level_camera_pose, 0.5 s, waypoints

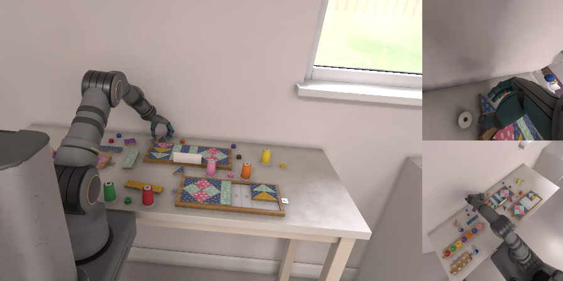R -168 547 1065, 0 100 0, 91 0 40, 37, tips 13 15 104, 20 64 105, 5 64 105. Base. Camera 567, 3 46 89, 100 -7 0
R458637516500600500591500540037t500500500i500500500m500500500 B500500500

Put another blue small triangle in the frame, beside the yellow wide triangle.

R458638516500600500591500540037
